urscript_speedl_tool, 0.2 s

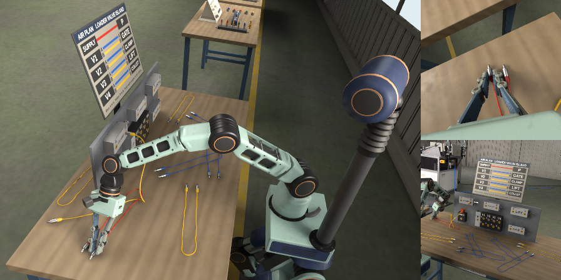R -271 931 638, -17 86 -48, -95 -1 33, 12. Base. Camera 955, 6 59 81, 99 -11 0

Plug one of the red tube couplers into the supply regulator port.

speedl(in_tool([0.041, -0.003, -0.070, -0.01, 0.01, 0.03]), a=5)
rq_move(255)
set_base([0.000, 0.000, 0.00])
